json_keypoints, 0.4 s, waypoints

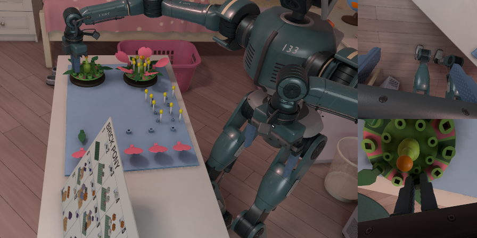R 464 -617 67, 1 0 -100, 0 100 0, 10. L 409 252 257, 0 0 -100, 0 -100 0, 110. Base. Camera 1037 584 858, -55 -57 -61, -77 63 10
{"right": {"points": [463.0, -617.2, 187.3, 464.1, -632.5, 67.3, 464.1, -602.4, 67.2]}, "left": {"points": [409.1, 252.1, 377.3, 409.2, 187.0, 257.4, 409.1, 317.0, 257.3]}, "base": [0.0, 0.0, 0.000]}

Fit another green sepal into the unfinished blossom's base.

{"right": {"points": [463.6, -616.6, 186.2, 464.1, -639.9, 66.3, 464.0, -594.8, 66.1]}, "left": {"points": [409.4, 251.9, 377.2, 409.4, 186.8, 257.2, 409.3, 316.8, 257.2]}, "base": [0.1, 0.0, 0.000]}
